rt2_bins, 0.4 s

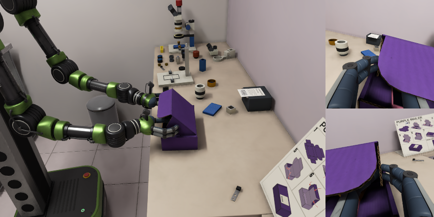R 675 -321 868, 96 -27 -9, -28 -96 -9, 0, tips 0 -5 142, 12 9 144, -12 10 145. L 709 -133 874, 98 -5 -19, -3 -100 8, 0, tips 0 7 143, 12 -8 143, -12 -9 145. Base. Camera 535 -1136 1482, 10 84 -53, 98 -16 -8

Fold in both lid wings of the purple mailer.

0 128 128 128 128 128 128 254 128 128 128 128 128 128 128 128 128 128 128 128 128 128 128 237 128 138 130 128 118 130 128 121 129 128 128 128
